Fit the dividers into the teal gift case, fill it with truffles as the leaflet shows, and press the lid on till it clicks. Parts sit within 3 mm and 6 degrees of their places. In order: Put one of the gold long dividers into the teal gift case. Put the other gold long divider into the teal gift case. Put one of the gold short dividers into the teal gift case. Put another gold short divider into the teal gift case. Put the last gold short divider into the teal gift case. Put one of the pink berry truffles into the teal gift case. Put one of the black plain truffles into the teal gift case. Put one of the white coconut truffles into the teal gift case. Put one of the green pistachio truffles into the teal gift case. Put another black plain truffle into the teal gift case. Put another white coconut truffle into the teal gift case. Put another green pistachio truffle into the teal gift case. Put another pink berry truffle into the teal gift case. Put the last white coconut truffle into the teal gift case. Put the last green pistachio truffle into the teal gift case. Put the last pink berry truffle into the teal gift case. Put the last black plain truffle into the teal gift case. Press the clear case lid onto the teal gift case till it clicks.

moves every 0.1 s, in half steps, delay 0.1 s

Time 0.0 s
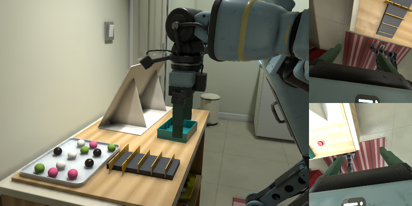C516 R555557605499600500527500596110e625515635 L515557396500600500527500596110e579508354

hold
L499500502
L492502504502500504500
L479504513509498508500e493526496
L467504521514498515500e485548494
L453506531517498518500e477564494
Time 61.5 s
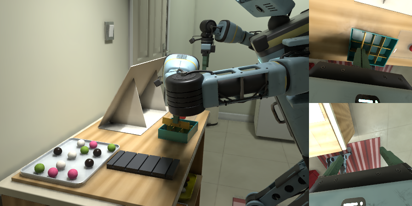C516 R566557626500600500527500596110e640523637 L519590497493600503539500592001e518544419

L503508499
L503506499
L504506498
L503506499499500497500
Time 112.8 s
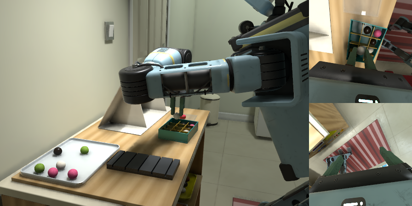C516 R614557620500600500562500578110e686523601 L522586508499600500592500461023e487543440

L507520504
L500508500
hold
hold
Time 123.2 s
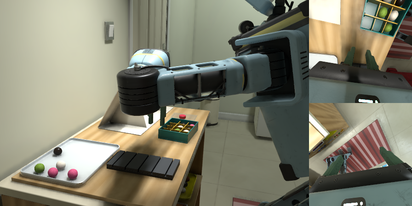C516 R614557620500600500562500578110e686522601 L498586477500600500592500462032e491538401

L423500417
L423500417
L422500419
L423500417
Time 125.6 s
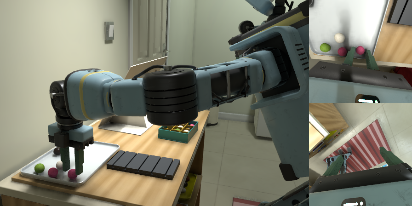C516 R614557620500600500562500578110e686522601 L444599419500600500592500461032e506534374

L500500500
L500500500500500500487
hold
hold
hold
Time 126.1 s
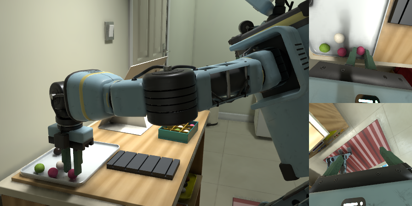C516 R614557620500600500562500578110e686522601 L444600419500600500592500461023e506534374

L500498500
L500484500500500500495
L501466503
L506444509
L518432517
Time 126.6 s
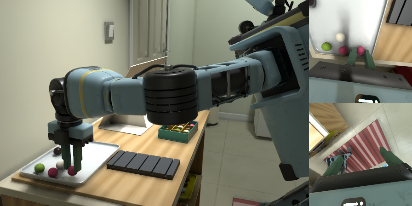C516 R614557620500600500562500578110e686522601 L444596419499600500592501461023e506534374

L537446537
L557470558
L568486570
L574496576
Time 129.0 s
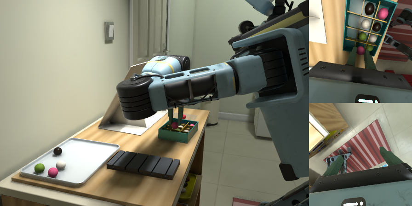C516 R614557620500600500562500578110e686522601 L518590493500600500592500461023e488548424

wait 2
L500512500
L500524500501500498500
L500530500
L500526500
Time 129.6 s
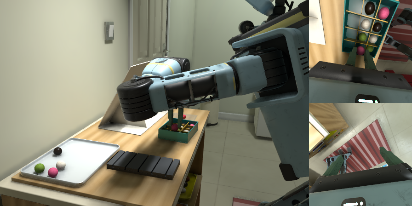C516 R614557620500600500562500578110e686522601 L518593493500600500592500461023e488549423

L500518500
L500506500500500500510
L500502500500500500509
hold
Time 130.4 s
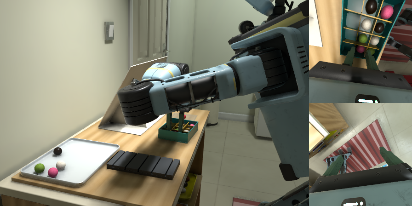C516 R614557620500600500562500578110e686522601 L517596493500600500592500461032e489551422

L487454491
L470448480
L446464461
L426486445
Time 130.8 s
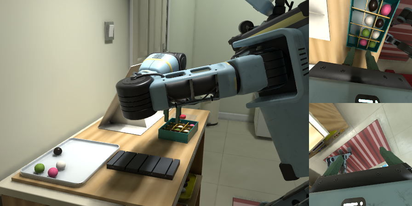C516 R614557620500600500562500578110e686522601 L513586490500600500592500461032e488547420

L416498438
L413502436499500502500e519476419
L414502437
L414500437
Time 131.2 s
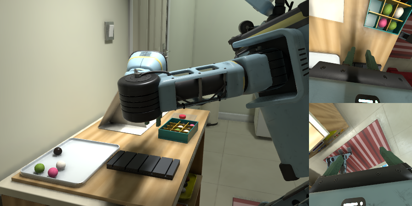C516 R614557620500600500562500578110e686522601 L495586477500600500592500461032e491542402

L413500436
L411500435
L413500436
L414500437
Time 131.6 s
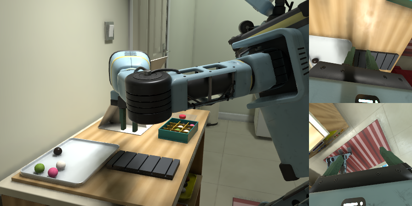C516 R614557620500600500562500578110e686522601 L475586463500600500592500461032e496538390

L414500437
L413500436
L413500436e504488491
L413500436
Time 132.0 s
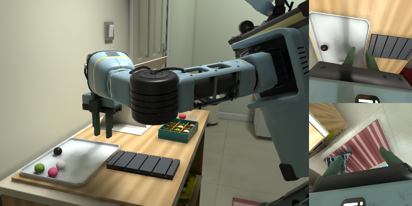C516 R614557620500600500562500578110e686522601 L457586449501600501592500461032e498537385

L413500436
L416504438
L428518446
L445534460
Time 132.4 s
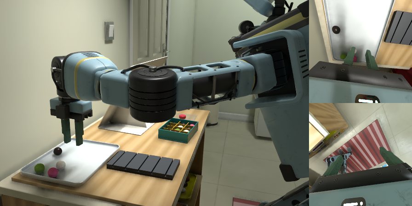C516 R614557620500600500562500578110e686523601 L438586435501600501592500461032e498536386

L467540478
L486536493
L496522499
hold
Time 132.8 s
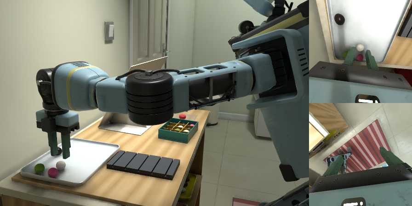C516 R614557620500600500562500578110e686523601 L432594430500600501592500461032e496538388

hold
hold
hold
L500510500
L500520500498500499500
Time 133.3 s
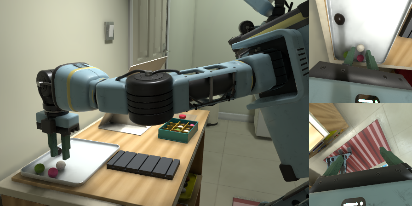C516 R614557620500600500562500578110e686523601 L432594431500600501592500461032e496539389

L500524500
L500522500
L500514500
hold
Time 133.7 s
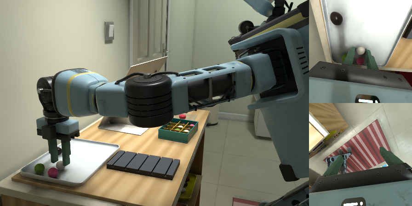C516 R614557620500600500562500578110e686523601 L432599430500600500592500461032e496540389

hold
L500500500500500500487
hold
hold
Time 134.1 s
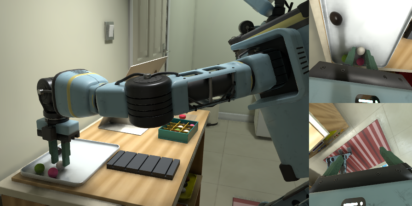C516 R614557620500600500562500578110e686523601 L432600430500600500592500461024e496540389

hold
L500498500
L500482500500500500496
L502464501
L509442508
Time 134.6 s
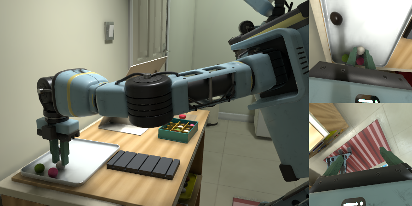C516 R614557620500600500562500578110e686523601 L432598430500600500592500461022e496540389

L518430517
L539446536
L561474553500500500500e505486489
L574492565
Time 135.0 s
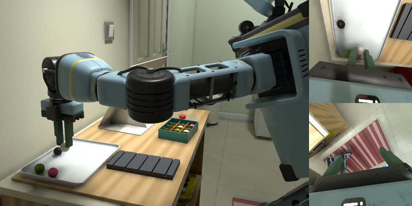C516 R614557620500600500562500578110e686523601 L436585435500600500592500461022e497537388

L582498572
L585502574
L584502576
L584502579
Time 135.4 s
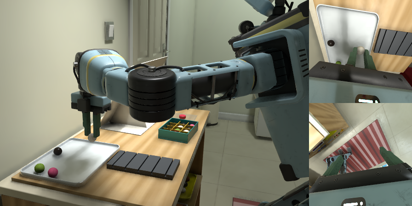C516 R614557620500600500562500578110e686523601 L453584449499600499592500461022e497536387

L583500578
L583500578501500498500e483508537
L581500576e481508543
L580500578e478514558
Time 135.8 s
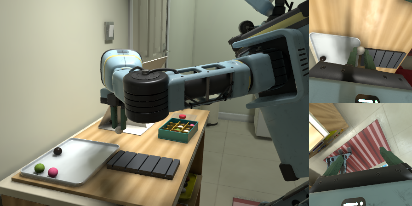C516 R614557620500600500562500578110e686522601 L472585466500600499592500461022e494539394

L582500579e477516566
L581500581e478516575
L578500581e481516581
L575500582e484512591
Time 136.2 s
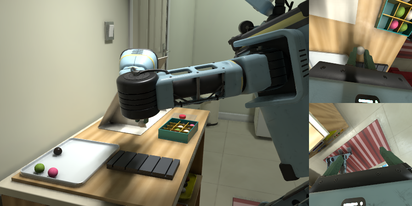C516 R614557620500600500562500578110e686522601 L490585484500600499592500461022e489542408

L577500583
L573500585
L572500587
L565500585e504486597
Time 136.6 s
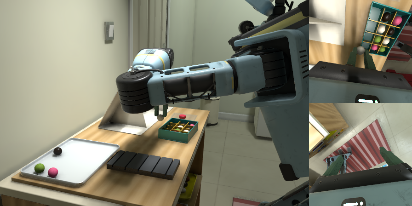C516 R614557620500600500562500578110e686522601 L506585502500600499592500461022e487545430

L557500580e508478588
L539504560e511492566
L524512540
L511522519
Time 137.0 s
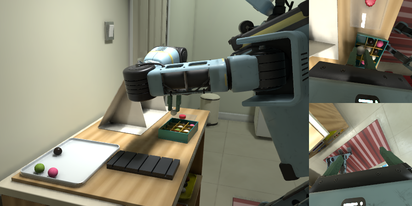C516 R614557620500600500562500578110e686522601 L518585519500600499592500461022e489543449

L504530508
L501522503
hold
L500500500502500501500
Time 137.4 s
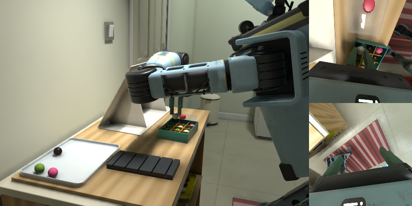C516 R614557620500600500562500578110e686522601 L520590522500600499592500461022e490545452

hold
hold
hold
L500508500
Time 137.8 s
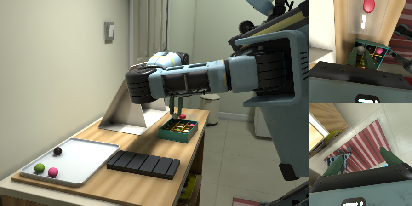C516 R614557620500600500562500578110e686522601 L520590522500600500592500461022e490545452

L500518500
L498522499
L500518500
L500510500
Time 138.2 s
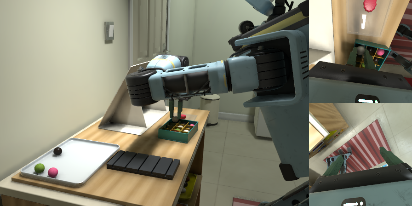C516 R614557620500600500562500578110e686522601 L520594521500600500592500461022e490547451

L500504500501500498510
L500502500
hold
hold
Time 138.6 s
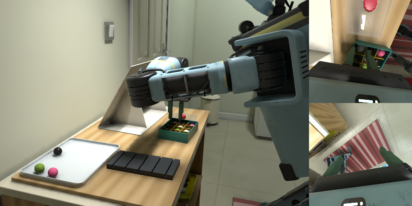C516 R614557620500600500562500578110e686522601 L520595522500600500592500461032e491548451

L500498500
L500484500
L498468496
L490458486500496500500
L480460469499490502500
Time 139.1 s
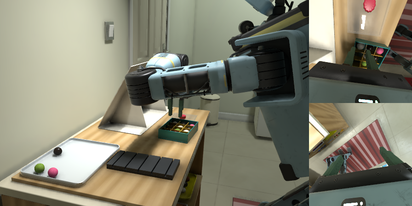C516 R614557620500600500562500578110e686522601 L519590521500600500592500462032e490547451

L464476447499484502500
L453494427500478500500e486490418
L442500415498474499500e488492400
L437500411498472499500e494492395
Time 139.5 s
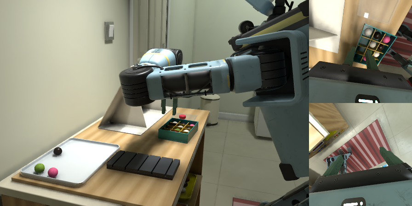C516 R614557620500600500562500578110e686522601 L511586508500600500597500475032e487543439

L434500412500472500500e502490393
L433500414500470500500
L430500414500470500500
L428502417500472500500
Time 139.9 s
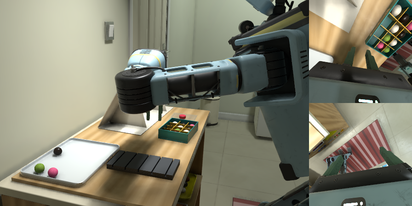C516 R614557620500600500562500578110e686522601 L496586489500600500600500497032e487541416

L427500419498472499500
L424500420497470501500
L423500421499470502500
L419500424499472502500
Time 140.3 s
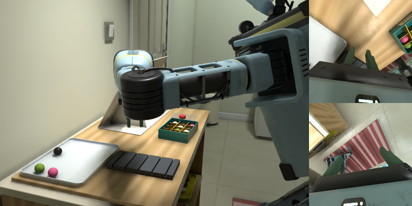C516 R614557620500600500562500578110e686522601 L480586471500600500598500519032e492539398

L419500426500472500500
L418502428500470500500e517482463
L416500428499470502500
L413498432499472502500
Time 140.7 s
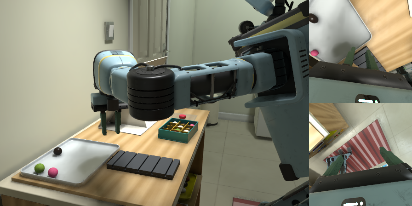C516 R614557620500600500562500578110e686522601 L462586455500600500592500540032e497536387

L412500433500472500500
L411502435499472502500
L410502437499470502500
L408500440499470502500
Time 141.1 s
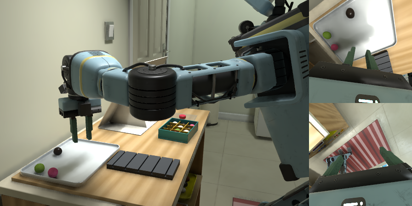C516 R614557620500600500562500578110e686523601 L442586440500600500581500559032e497535386

L409500446499472502500
L414504452499476502500
L432516461499478502500
L452530475499482502500
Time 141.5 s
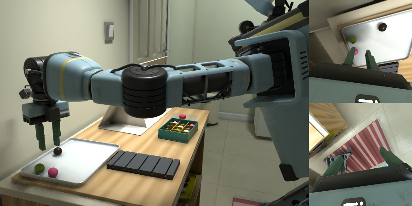C516 R614557620500600500562500578110e686523601 L424587428501600501567499574032e493536394

L473538487499490502500
L488536497499496502500e497506512
L497522501
hold
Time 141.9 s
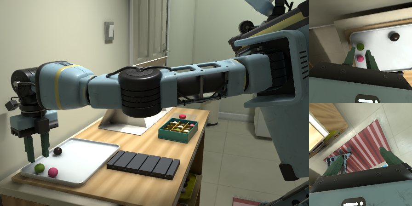C516 R614557620500600500562500578110e686522601 L418594425500600500561500579032e491538400

hold
hold
hold
L500510500
L500520500
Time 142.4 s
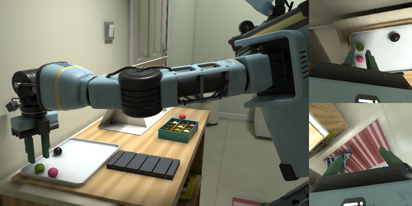C516 R614557620500600500562500578110e686522601 L418594426500600500562500579032e491538400

L500524500
L500522500
L500514500
hold
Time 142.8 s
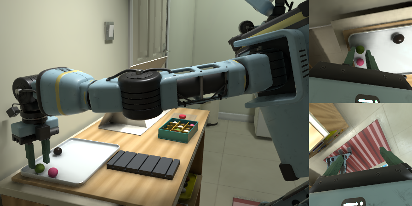C516 R614557620500600500562500578110e686522601 L418599425500600500562500579032e491540400

hold
L500500500500500500488
hold
hold
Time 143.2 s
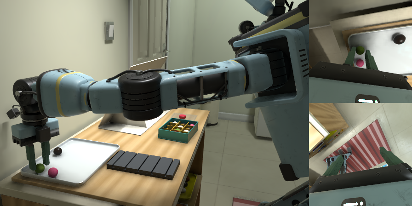C516 R614557620500600500562500578110e686522601 L418599425500600500562500579023e491540400

hold
L500498500
L500484500500500500496
L502466501
L508444506500498500500
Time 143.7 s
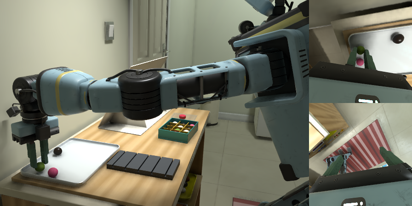C516 R614557620500600500562500578110e686522601 L419597425500600500562500579022e491540400

L517432514
L536446529500496500500
L557472544500494500500
L574492555500494500500
